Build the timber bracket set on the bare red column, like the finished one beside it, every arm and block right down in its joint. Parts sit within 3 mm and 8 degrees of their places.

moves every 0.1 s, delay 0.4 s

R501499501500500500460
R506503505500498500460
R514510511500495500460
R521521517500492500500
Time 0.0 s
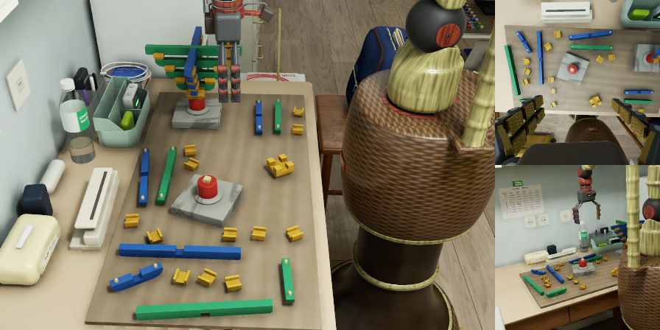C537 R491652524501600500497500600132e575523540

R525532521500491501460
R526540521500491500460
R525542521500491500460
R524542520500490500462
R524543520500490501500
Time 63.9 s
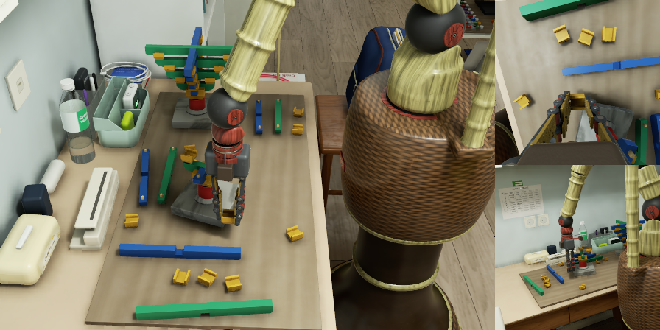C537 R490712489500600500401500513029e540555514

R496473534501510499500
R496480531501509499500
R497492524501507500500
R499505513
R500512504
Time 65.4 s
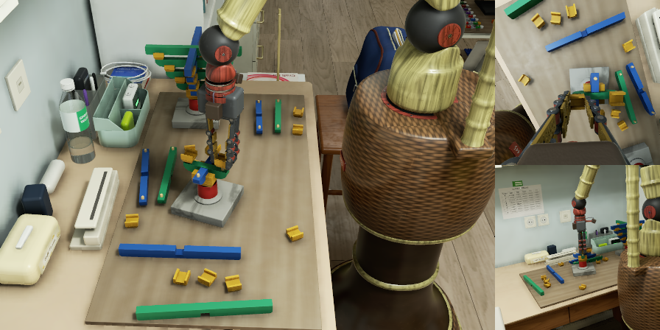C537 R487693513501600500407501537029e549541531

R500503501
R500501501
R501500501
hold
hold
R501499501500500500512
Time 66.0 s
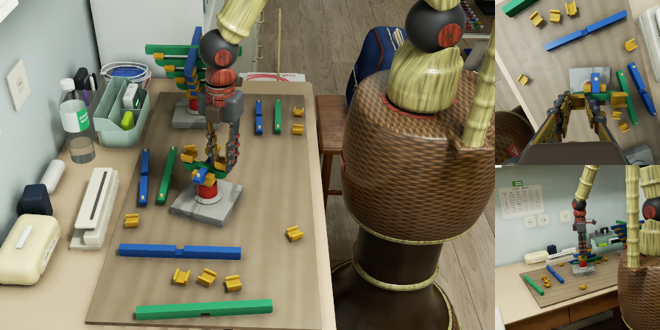C537 R487695513501600500407501537029e548542530

hold
hold
hold
hold
hold
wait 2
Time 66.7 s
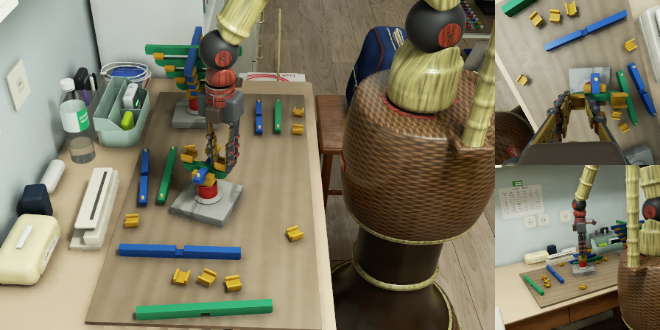C537 R487695513501600500407501537029e547542530

R501494501
R501486501
R503478505
R508474514
R514478526500499500500
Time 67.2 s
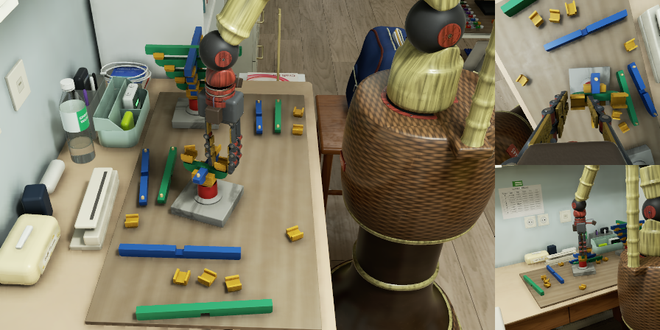C537 R487695513501600500407501537041e547542530

R520487538500498500500
R524496546
R524500548500498500500
R524503548
R524505548501498499500
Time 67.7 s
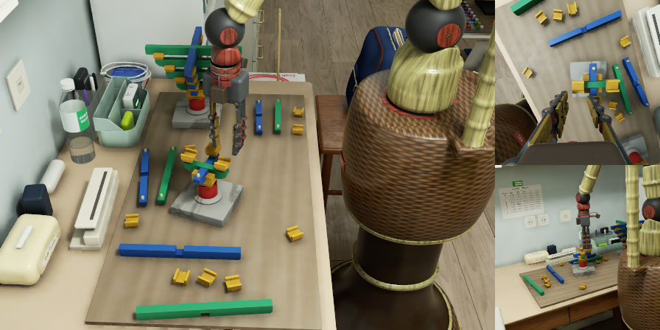C537 R490685521500600500407500536041e555536534

R525506548501498499500
R525507548501498500500
R524508548501498500500
R525509548
R524510547502498500500
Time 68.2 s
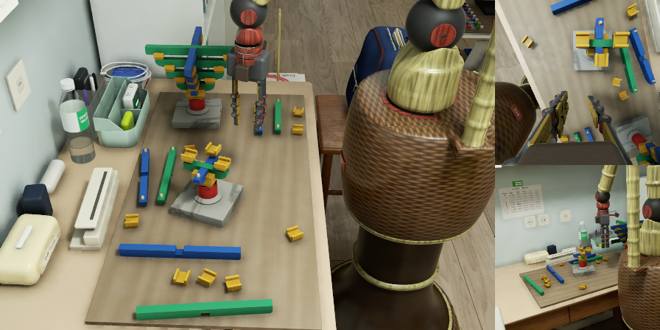C537 R503687545501600499405501533041e563532545

R524510547502498500500
R524511547
R524512547501499499500
R524513547501498499500
R524514546502498500500
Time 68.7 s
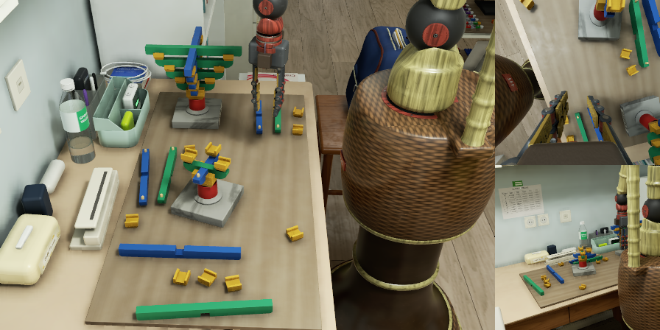C537 R515692570500600499404501529041e567533556

R524515546502498500500
R524516545
R523518545501498499500
R523520544
R521521540502498499500
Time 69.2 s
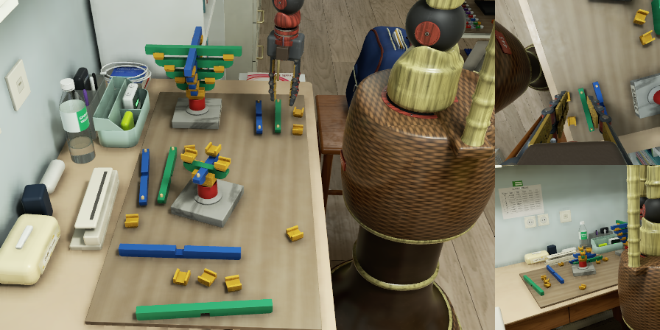C537 R527699594500600498404500526041e567536569

R518522533
R512521522
R507517512
R502512504
R501508500
